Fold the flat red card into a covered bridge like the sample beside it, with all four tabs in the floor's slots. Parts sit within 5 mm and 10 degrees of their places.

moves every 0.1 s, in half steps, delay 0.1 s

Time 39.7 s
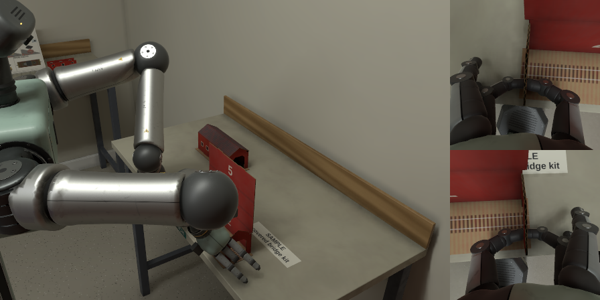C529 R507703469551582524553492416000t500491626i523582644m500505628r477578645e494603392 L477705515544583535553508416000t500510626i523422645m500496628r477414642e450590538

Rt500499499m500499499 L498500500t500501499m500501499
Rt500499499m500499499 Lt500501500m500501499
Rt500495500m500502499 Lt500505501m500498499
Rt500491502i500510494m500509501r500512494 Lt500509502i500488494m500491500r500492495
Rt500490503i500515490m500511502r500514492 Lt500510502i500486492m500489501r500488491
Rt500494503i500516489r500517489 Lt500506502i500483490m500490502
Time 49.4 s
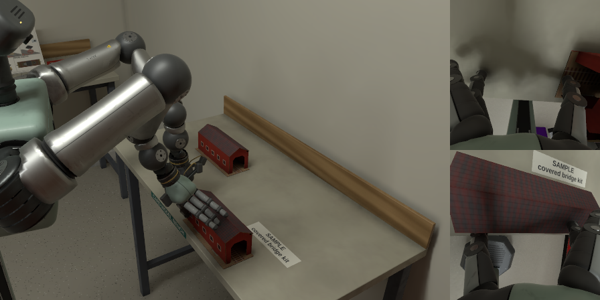C529 R484691494551586500561464430126t500424645i523602630m500580644r477602630e472573452 L470706533507600505554501416126t500577644i523397629m500425646r477398629e427593578

R507514495510502509500t500503501m500486506e535524463
R505502497505498503500m500484506e517510481
R502488498498498498500m500482507
R498474500497498497500m500483506
R494466501498498498500m500486505 Lt500492503
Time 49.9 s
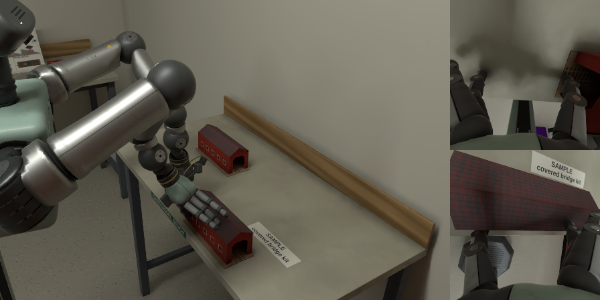C529 R484690493552585500561462431126t500425645i523602630m500571647r477602630e474576451 L470706533507600505554500416126t500576645i523397629m500426646r477398629e427593578

R494474499500498498500t500501500m500499500
Rm500508498
R498496498t500499500m500510497
Lt500493503
Rt500498499m500504498
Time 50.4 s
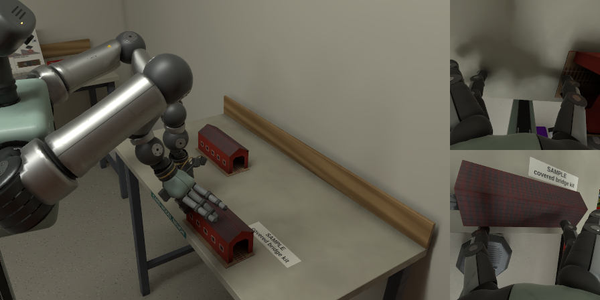C529 R483686494553585500562461432126t500426645i523602630m500571648r477602630e472573451 L470706533507600505553500416126t500575645i523397629m500426646r477398629e427593578

Rt500499500m500502499
R498500498 Lt500493503
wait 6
Lt500494503
hold
hold
Lt500494502
hold
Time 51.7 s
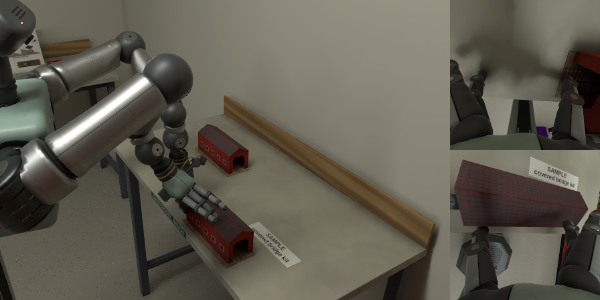C529 R483686494553585500562461432126t500424645i523602630m500574647r477602630e472573451 L470706533508600505553500416126t500575645i523397629m500426646r477398629e427593578

hold
hold
hold
Rr500501499 Lt500495502
hold
hold
hold
Rr500502498
hold
Lt500496502
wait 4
Lt500495501
Lt500496501
hold
hold
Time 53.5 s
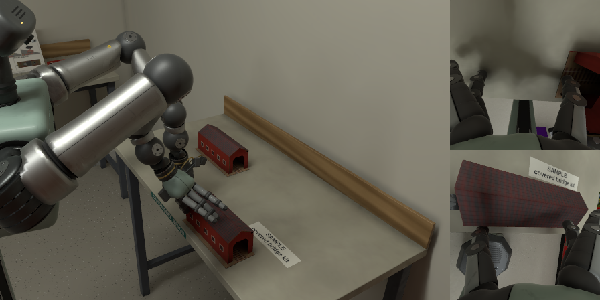C529 R483686494553585500562461432126t500424645i523602630m500574647r477601631e472573451 L469706533507600505553501416126t500576644i523397629m500426646r477398629e427593578

hold
Lt500495502
hold
R498498498 L496504499
R493492494502498502500 L499492496
R490482491501498504500 L499480494t500494503
R491470484503500507500 L496470499
R497462479504504511500 L492464506t500501500
R501458476503506515500 L486464515t500503499
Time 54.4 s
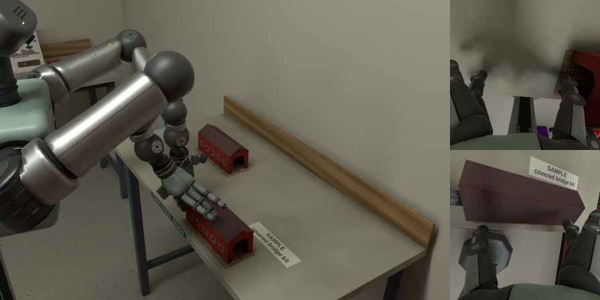C529 R482683492551586501563464432126t500424645i523602630m500574647r477601631e473570447 L469702533506600507553502415126t500572646i523397629m500426646r477398629e427591577

R508454475502508517500 L483466523t500504498
R510456476502508519500 L480468526
R512456476504508519500 L479464528
R514456476504508519500 L479454528e461472518
R516456477502510519500 L481442529e457466517
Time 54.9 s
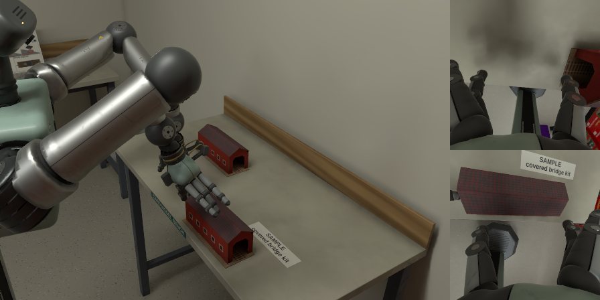C529 R484671486537593501563476427126t500424645i523602630m500574647r477601630e477563428 L465693539506600507553503415126t500575645i523397629m500426646r477398629e419586583

R517458477502510519500 L480434526e453466516
R517462479502508517500 L483434523
R511478486502506511500 L489458512
L495486503
hold
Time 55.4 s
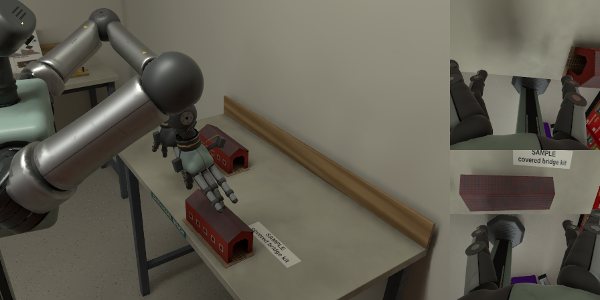C529 R488662481522598500561487422126t500424645i523602630m500574647r477601630e479561413 L461678546506600507553503416126t500575645i523397629m500426646r477398629e407578587

R498500500
hold
hold
L497498495
R497498497 L497498493
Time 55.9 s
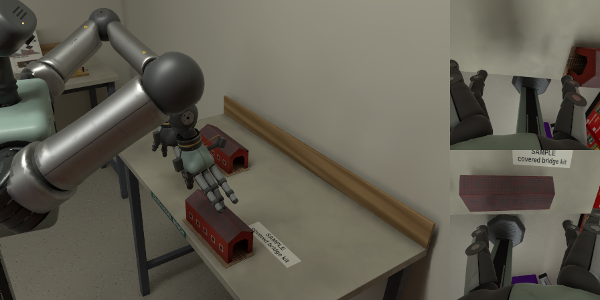C529 R488662482522598500560487421126t500424645i523602630m500574647r477601630e479561414 L461679546506600507553503416126t500575645i523397629m500426646r477398629e407577587

L499498496
L498498498
hold
hold
hold
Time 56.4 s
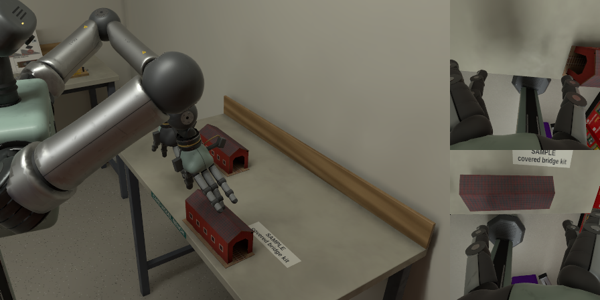C529 R488662481522598500560487421126t500424645i523602630m500574647r477601630e479561414 L461679546506600507553503416126t500575645i523397629m500426646r477398629e407577587

hold
hold
hold
hold
hold
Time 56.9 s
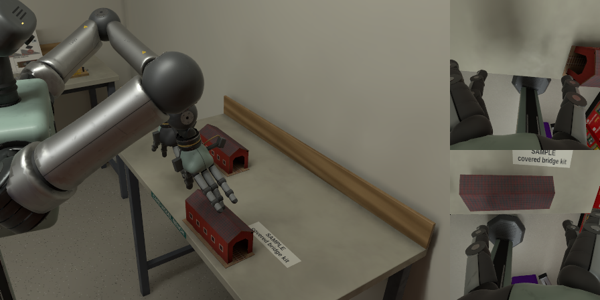C529 R488662481522598500560487421126t500424645i523602630m500574647r477601630e479561414 L461678546506600507553503416126t500575645i523397629m500426646r477398629e407577587

done
